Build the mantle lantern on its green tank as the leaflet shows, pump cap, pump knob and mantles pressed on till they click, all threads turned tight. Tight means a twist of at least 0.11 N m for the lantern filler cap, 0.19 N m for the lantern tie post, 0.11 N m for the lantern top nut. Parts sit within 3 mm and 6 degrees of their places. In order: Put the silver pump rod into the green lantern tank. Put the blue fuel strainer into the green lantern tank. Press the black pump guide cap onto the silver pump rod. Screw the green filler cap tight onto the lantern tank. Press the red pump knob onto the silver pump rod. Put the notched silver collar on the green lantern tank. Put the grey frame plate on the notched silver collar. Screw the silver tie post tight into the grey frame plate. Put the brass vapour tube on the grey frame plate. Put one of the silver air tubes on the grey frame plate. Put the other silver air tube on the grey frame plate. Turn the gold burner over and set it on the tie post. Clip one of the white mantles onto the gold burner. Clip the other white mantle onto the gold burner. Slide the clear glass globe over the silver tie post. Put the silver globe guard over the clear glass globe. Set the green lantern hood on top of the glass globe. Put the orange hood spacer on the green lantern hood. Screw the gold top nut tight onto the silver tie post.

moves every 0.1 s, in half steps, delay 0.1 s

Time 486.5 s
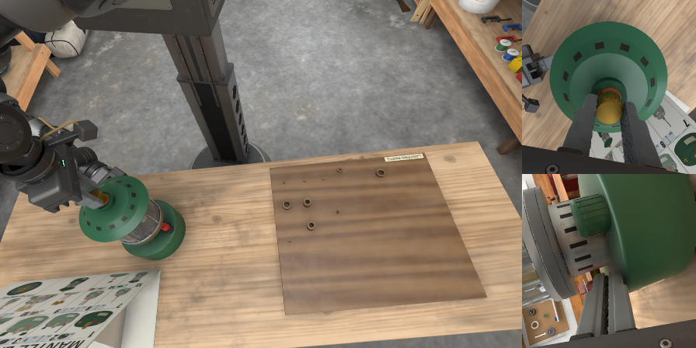C563 R405663309581530450475595515003e303609373 L411610294500600499537499407025e466518312

L500504500502620499500
L500504500502620499500
L500504500500620500500e485474516
L498504501500622500500
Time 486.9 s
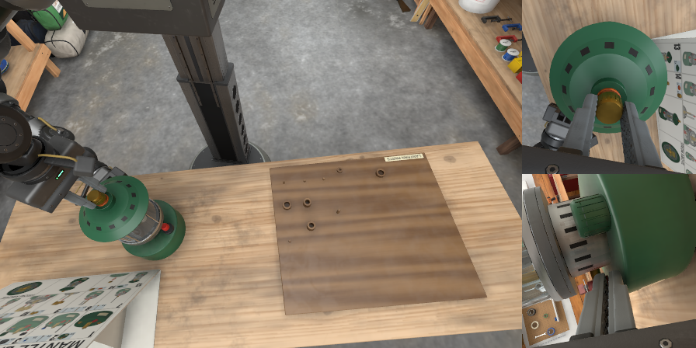C563 R405663309581530450474595515003e303609373 L411610294500600499456500410025e464513314

L498504501500620500500e490488507
L498504501502620499500e498500501
L498504501503622501500e501504497
L498504501501620502500e501504497
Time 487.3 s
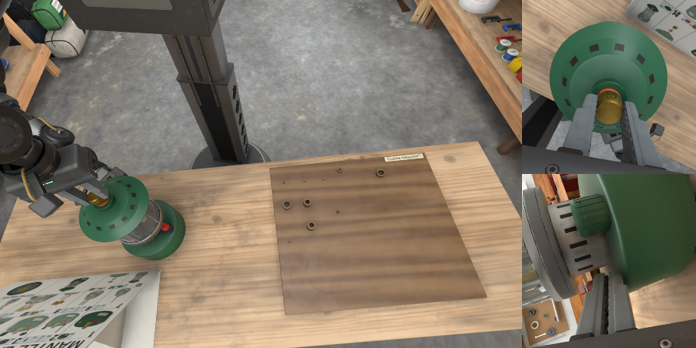C563 R405663309581530450474595515003e303609373 L411610294500600499404500473025e462509316

L498504501500620500500e501504497
L498504501500620500500
L498504501503622501500e501504497
L498504501503620501500
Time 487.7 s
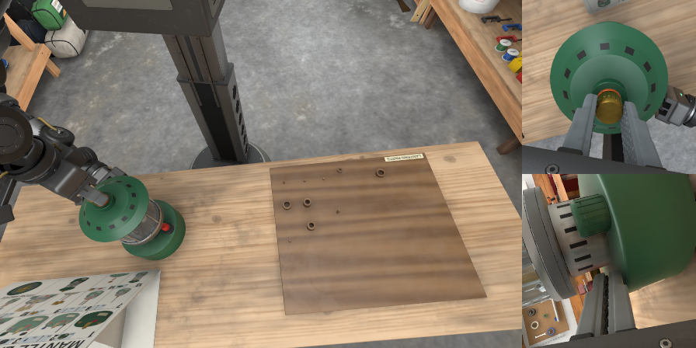C563 R405663309581530450474595515003e303609373 L411610294500600499416500554025e462509317

L498504501501620502500e501504497
L498504501501622502500e503506497
L498504501501622502500e501504497
L498504501503620501500e501506497
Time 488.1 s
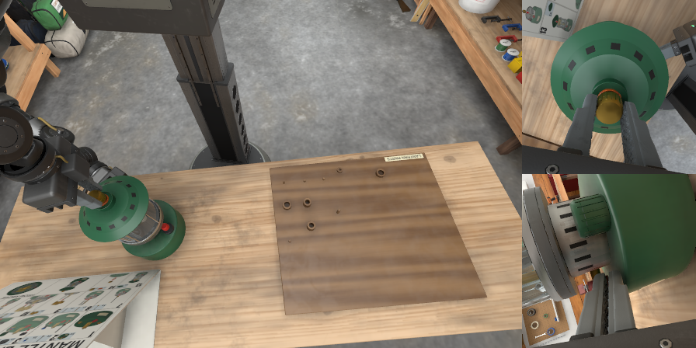C563 R405663309581530450474595515003e303609373 L411610294500600500483500599025e462509316

L498504501500620500500e503508497
L498504501501620502500
L498504501503620501500e499504498
L498504501502622499500
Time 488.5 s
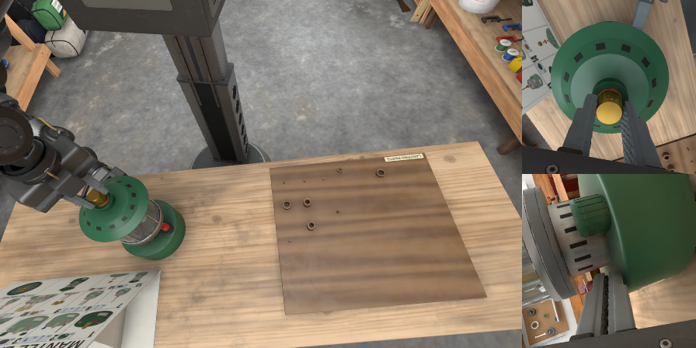C563 R405663309581530450474595515003e303609373 L411610294500600500562500579025e462509316

L498504501502622499500
L498504501500620500500
L498504501500612500500
L500504500502574499500
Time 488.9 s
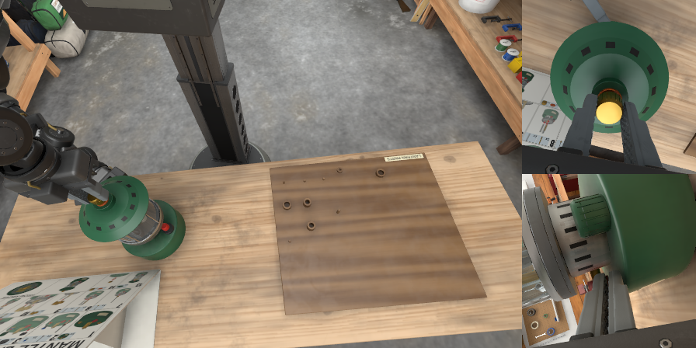C563 R405663309581530450474595515003e303609373 L411611294500600500600500507025e460507318

L500504500502530499500
hold
hold
L500504500500500500510
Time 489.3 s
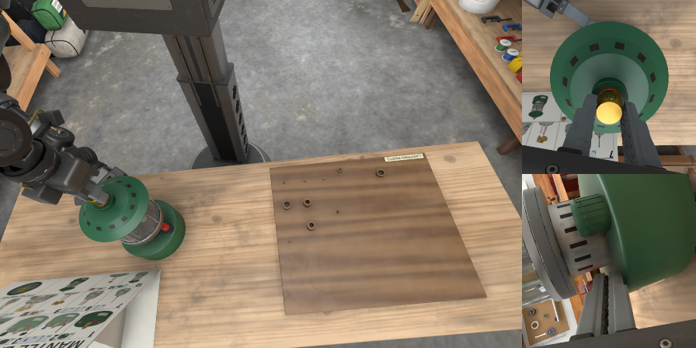C563 R405663309581530450475595515003e303609373 L411611294500600500599500484025e459505320

hold
hold
hold
L500500500502492499500
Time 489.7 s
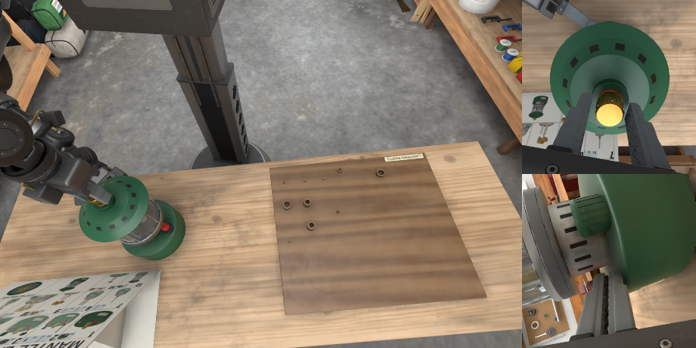C563 R405663309581530450475595515003e303609373 L411611294500600500599500484035e459505320

L500500500500452500500
L502502499500408500500
L502502499500384500500
L501500497500380500500
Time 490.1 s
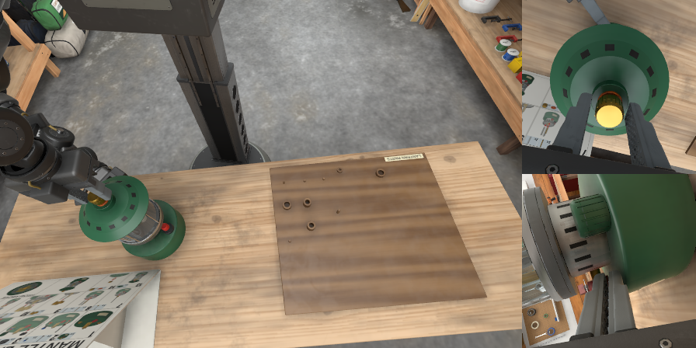C563 R405663309581530450475595515003e303609373 L411611294500600500597500525035e460507318

L500500500500380500500
L502500499500380500500
L502502499500380500500
L501502497500380500500
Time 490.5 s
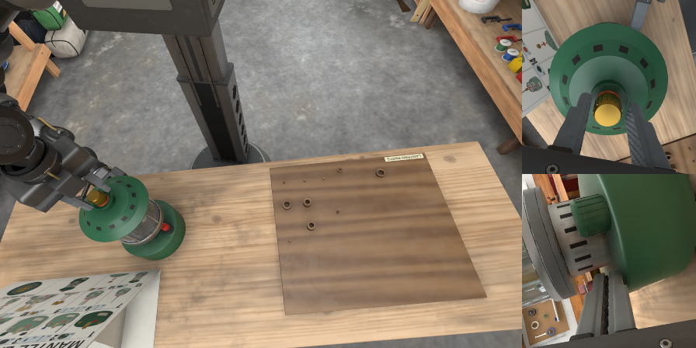C563 R405663309581530450475595515003e303609373 L411611294500600500546500589035e464512314

L499500498500378500500
L500500500500378500500
L500502500502380499500
L501502497500380500500
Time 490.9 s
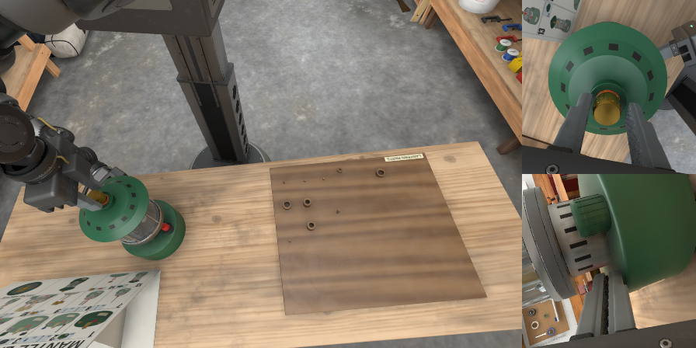C563 R405663309581530450475595515003e303609373 L411611294499600500464500593035e467518312

L499502498499378498500e504518494
L500500500499378498500e497504499
L500500500502380499500e495496503
L500500500500380500500e498498501
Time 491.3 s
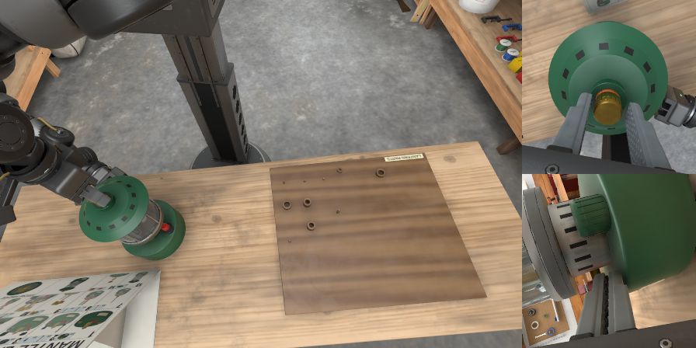C563 R405663309581530450475595515003e303609373 L411611294500600500406500534035e468522310

L499502498500380500500e498500501
L501502497500380500500e500500500
L501502497500380500500e496496502
L502500499500380500500e498498501
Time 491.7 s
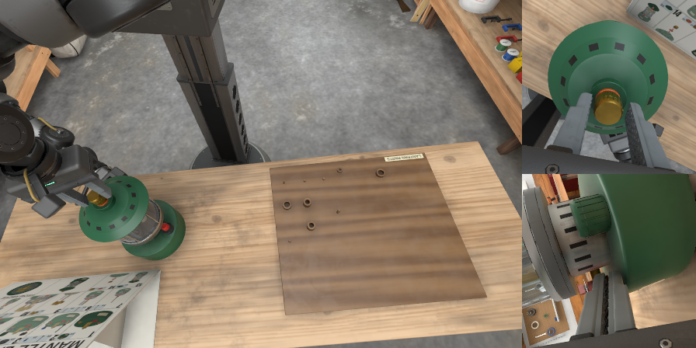C563 R405663309581530450475595515003e303609373 L411611294500600500412500452035e467522310

L500500500500380500500e498498501
L502500499500378500500
L501500497502378499500e498500501
L501502497502388499500
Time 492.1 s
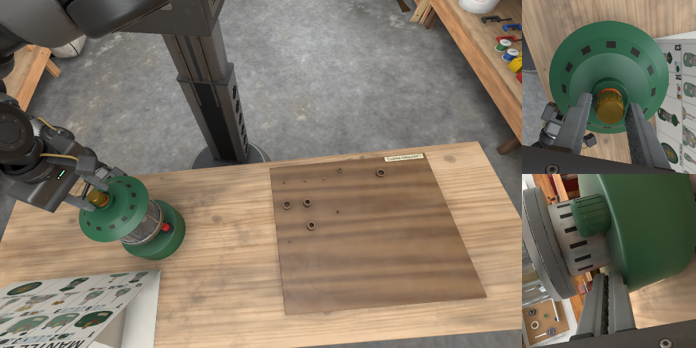C563 R405663309581530450475595515003e303609373 L411611294500600500478500403035e467522310

L499500498500428500500e498498501
L500500500500470500500
hold
hold
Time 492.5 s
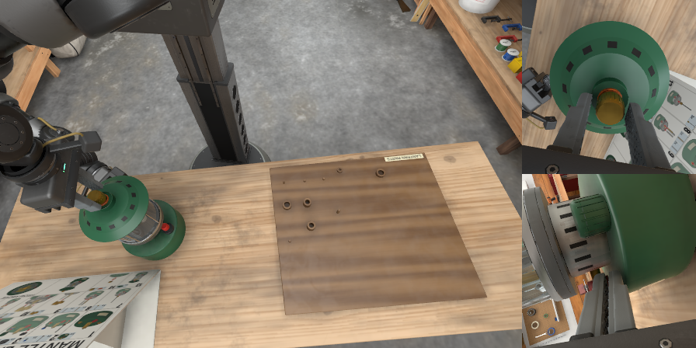C563 R405663309581530450475595515003e303609373 L411611294500600500521500402035e467522310

hold
L501502497500502500465
hold
L502500499500500500500
hold
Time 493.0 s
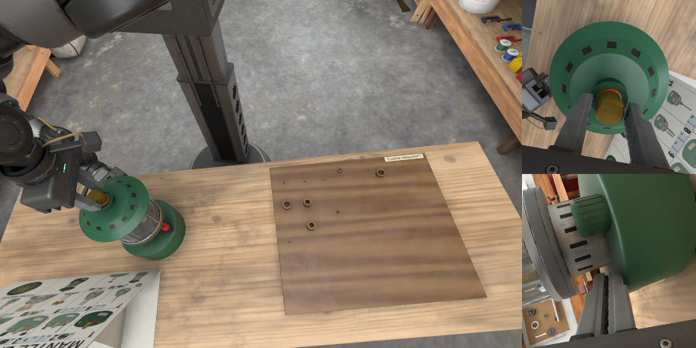C563 R405663309581530450475595515003e303609373 L411611294500600500520500402026e467522310

L500500500
hold
L500500500500526500500
L500500500500570500500
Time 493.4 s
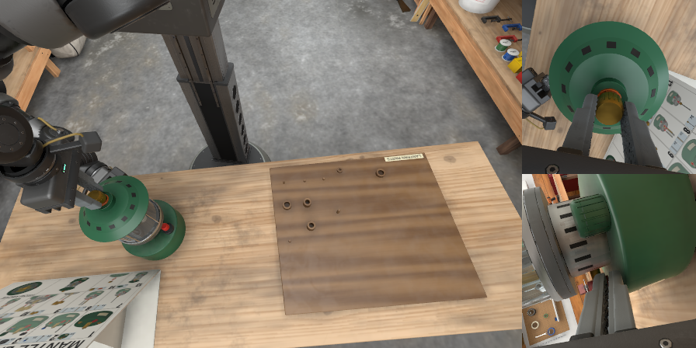C563 R405663309581530450475595515003e303609373 L411611294500600500519500402025e467522310

L500500500500604500500
L500500500501618502500e492470512
L500500500501622502500
L500500500500620500500
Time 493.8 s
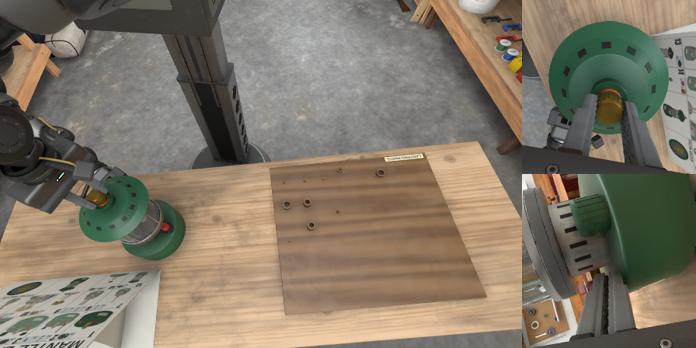C563 R405663309581530450475595515003e303609373 L411611294500600500450500413025e466518312

L500500500500620500500
L500500500500620500500
L500500500500620500500e485472516
L499500498500622500500
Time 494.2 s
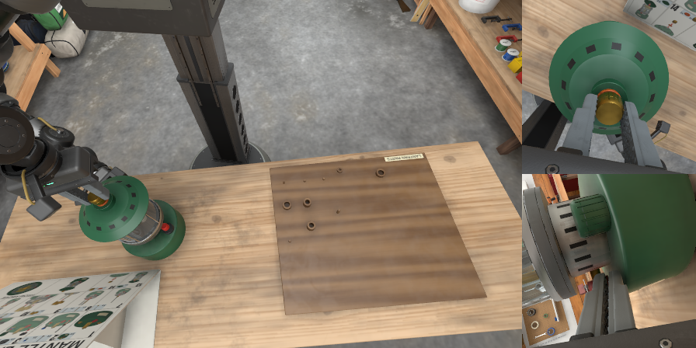C563 R405663309581530450474595515003e303609373 L411611294500600500402500480025e464513314

L499500498501620502500e493486508
L497500499501620502500e502500499
L497500499501620502500
L498500501501622502500e502502499
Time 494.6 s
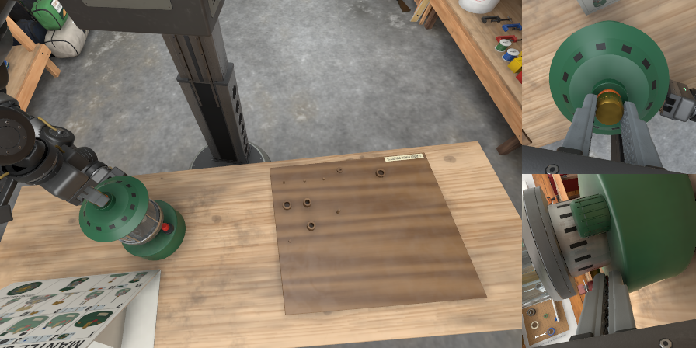C563 R405663309581530450474595515003e303609373 L411611294500600500420500560025e462510316

L498500501500620500500e504504498
L497500499501620502500e504504498
L497500499501620502500e502500499
L498500501501622502500e498498501
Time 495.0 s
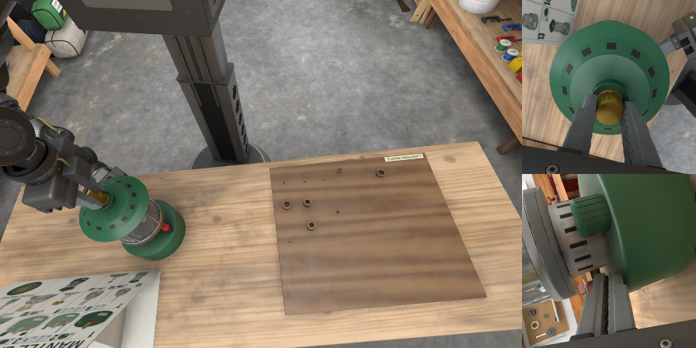C563 R405663309581530450474595515003e303609373 L412611294500600500492500600025e462510316

L498500501501620502500e499502498
L498500501502620499500e501506497
L498500501502622499500
L498500501503622501500
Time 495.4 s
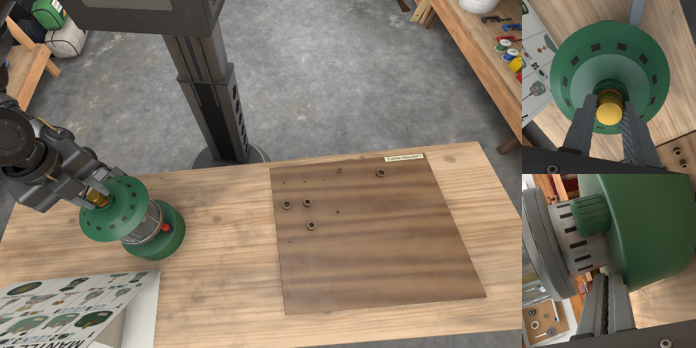C563 R405663309581530450475595515003e303609373 L412611294500600499569500572025e462510316

L499500503503622501500
L499500503500620500500
L499500503500596500500
L498500501502552499500
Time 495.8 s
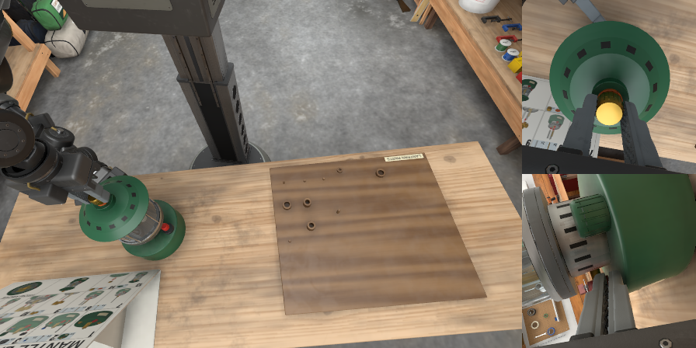C563 R405663309581530450475595515003e303609373 L411611294500600499600500498025e460506319

hold
hold
hold
hold
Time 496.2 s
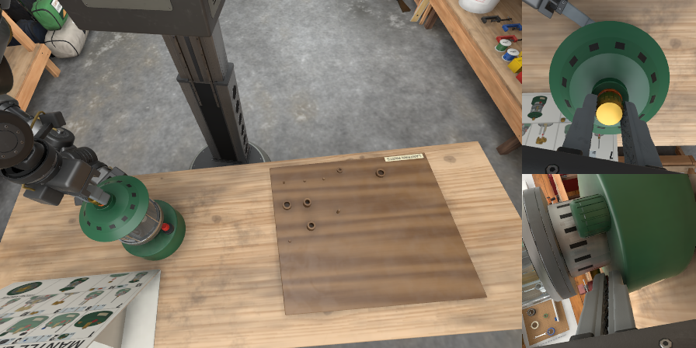C563 R405663309581530450474595515003e303609373 L411611294500600500599500484025e458505320

L498500501500498500510
L498500501501498502509
hold
hold
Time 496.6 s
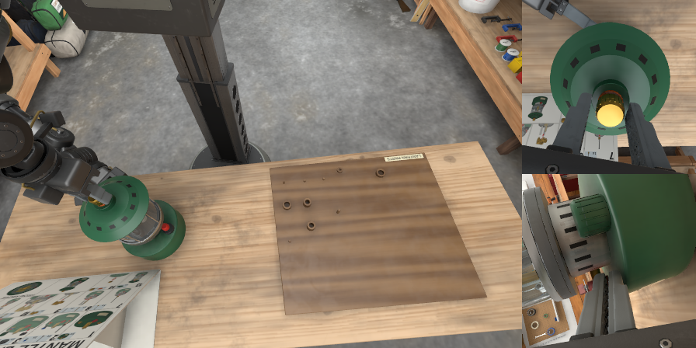C563 R405663309581530450475595515003e303609373 L411611294500600500599500484034e458505320

L502500499500494500500
R500506500 L502500499500458500500
L502500499500414500500
L501502497500386500500
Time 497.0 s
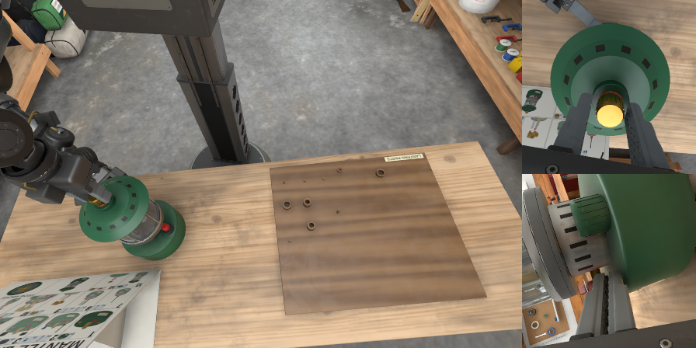C563 R405663309581530450475595515003e303609373 L411611294500600500600500503034e459506319

L501502497500380500500
L500502500500378500500
L500500500499378498500
L500500500502380499500
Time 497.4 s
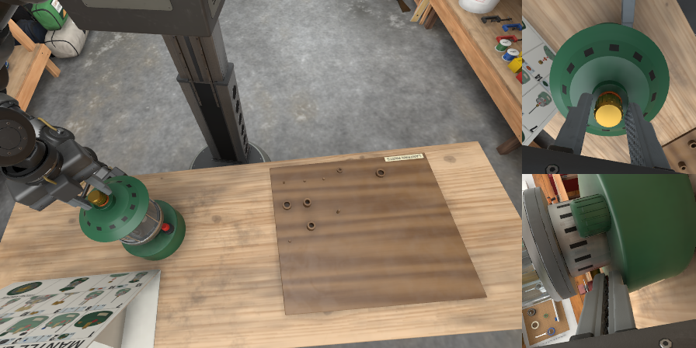C563 R405663309581530450475595515003e303609373 L411611294500600500564500577034e463511316

L500500500500382500500
L500500500500382500500
L500502500499380498500
L499502498500380500500
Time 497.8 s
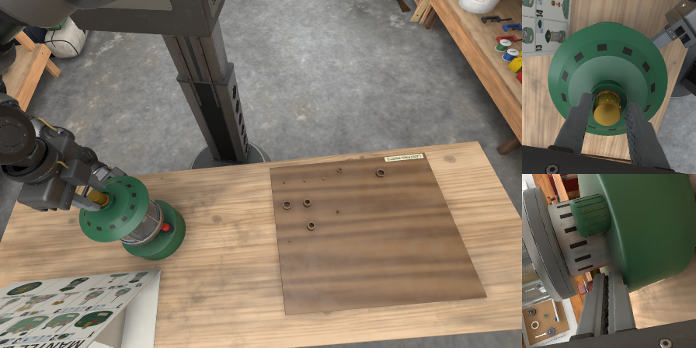C563 R405663309581530450475595515003e303609373 L411611294499600500486500599034e466516312

L499502498500380500500
L501500497500380500500
L500500500499380498500e499506498
L500500500502380499500e498498501
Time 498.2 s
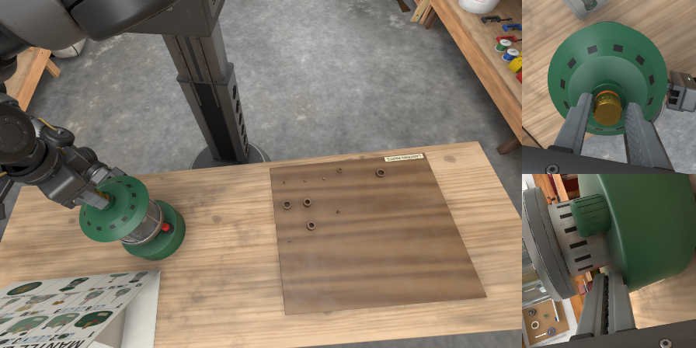C563 R405663309581530450475595515003e303609373 L411611294499600500416500555034e468522310

L498500501500380500500e495494503
L500502500500378500500e497504499
L501500497500380500500e496498502
L501500497500380500500
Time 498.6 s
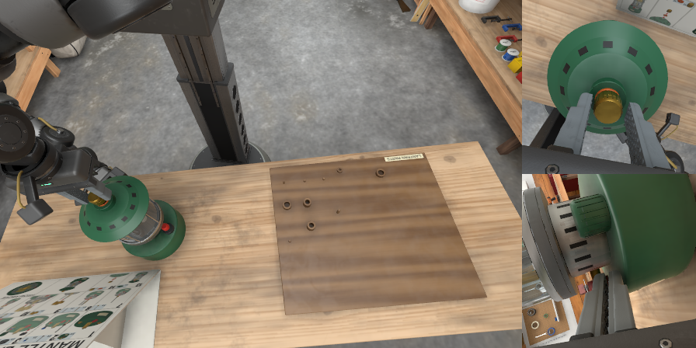C563 R405663309581530450475596515003e303609373 L411611294500600500404500473034e467522310

L499500498500380500500e496498502
L500502500502380499500e496496502
L502500499500382500500e496494502
L502500499500380500500e499504498
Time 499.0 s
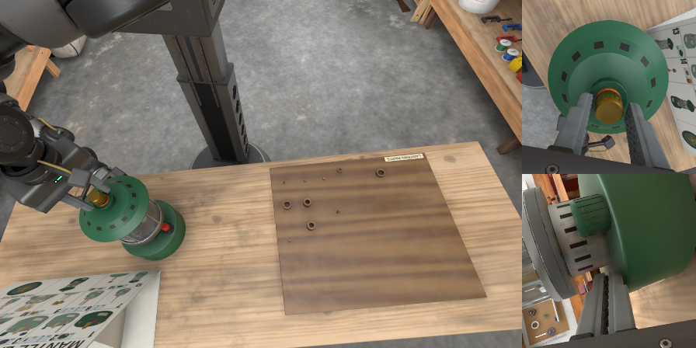C563 R405663309581530450475595515003e303609373 L411611294500600500456500410034e467522310

L501500497500384500500e500500500
L499500498502422499500
L500500500500466500500
L500500500500492500500
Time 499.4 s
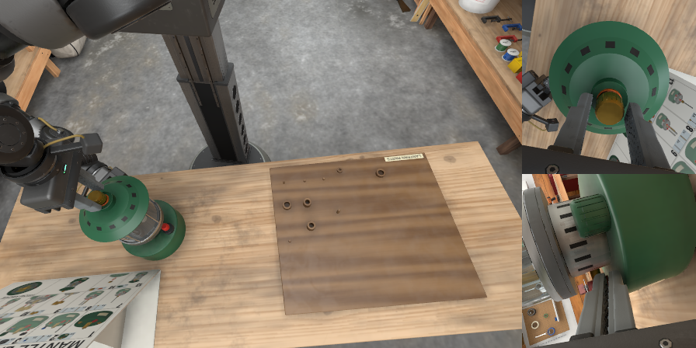C563 R405663309581530450475595515003e303609373 L411611294500600500519500402034e467522310

hold
hold
L500502500500502500466
hold
hold
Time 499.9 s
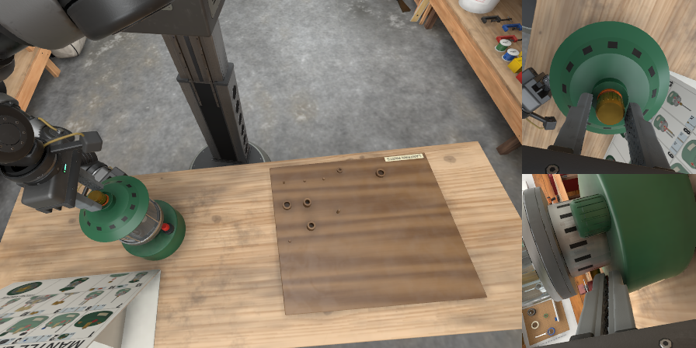C563 R405663309581530450475595515003e303609373 L411611294500600500521500402033e467522310

L500500500
L500500500500520500500
L500500500500564500500
L500500500500602500500e492474510
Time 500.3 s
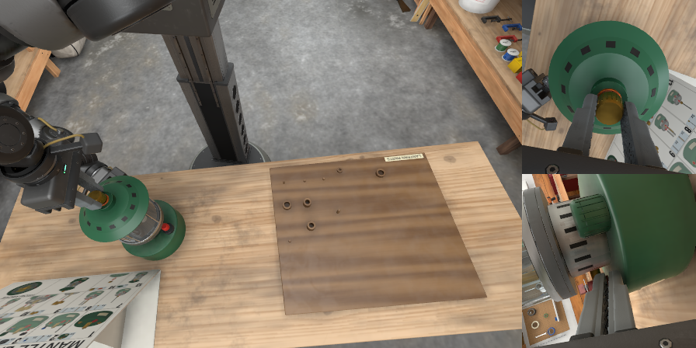C563 R405663309581530450475596515003e303609373 L411611294500600500516500401025e467522310

L500500500500618500500
L500500500500620500500
L500500500500620500500e489470514
L500500500500622500500
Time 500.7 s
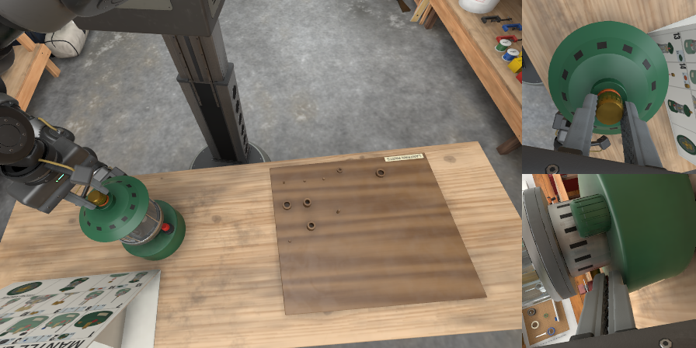C563 R405663309581530450475596515003e303609373 L411611294500600500443500418025e465517312

L500500500500620500500
L498500501501620502500
L497500499501620502500
L497500499500620500500e491486509
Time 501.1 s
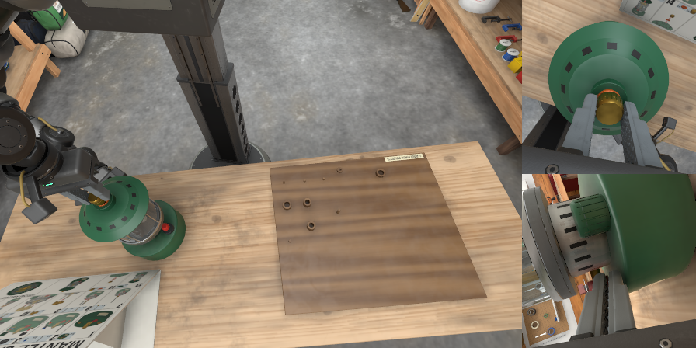C563 R405663309581530450475595515003e303609373 L411611294500600499401500488025e463512315

L497500499500622500500e497496503
L497500499501622502500
L497500499501620502500e500500500
L497500499500620500500e503506497
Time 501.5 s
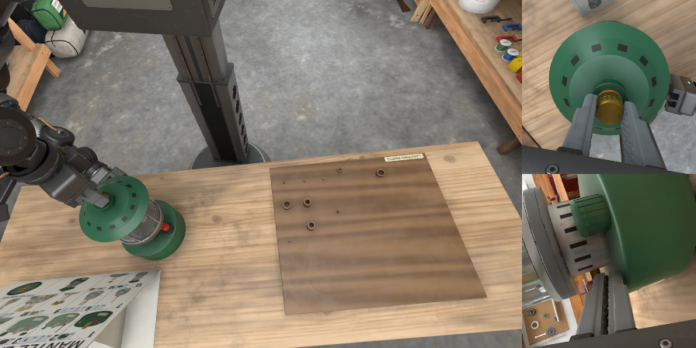C563 R405663309581530450474595515003e303609373 L412611294500600500426500567025e462510316

L496500502501620502500
L496500502501620502500e499502498
L496500502501622502500e501504497
L496500502503620501500e499504498
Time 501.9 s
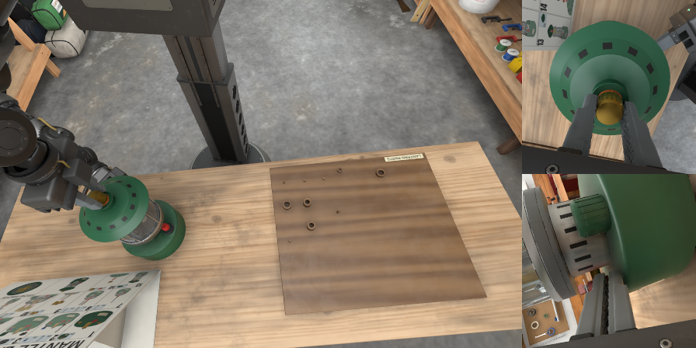C563 R405663309581530450474595515003e303609373 L412611294500600499501501600025e462509316

L498500501502620499500e499504498
L496500502502620499500
L496500502503620501500
L496500502503622501500
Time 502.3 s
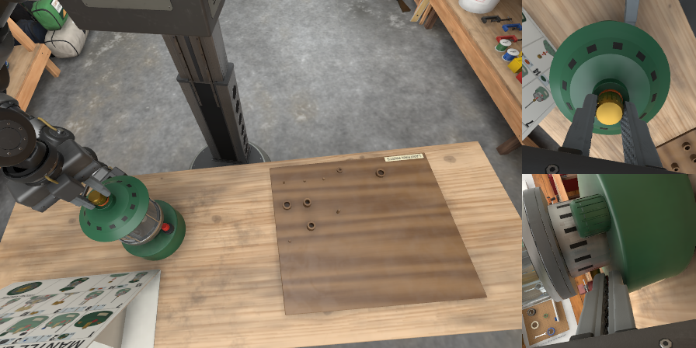C563 R405663309581530450475595515003e303609373 L412612294500600500575500566025e462510316

L496500502500622500500
L496500502500598500500
L498500501500554500500
hold
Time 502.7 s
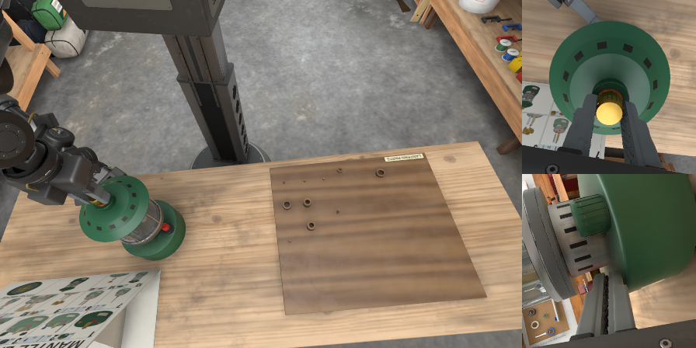C563 R405663309581530450475595515003e303609373 L411612294500600500600500492025e459505320

hold
L499500503
hold
hold
L499500503502500499510
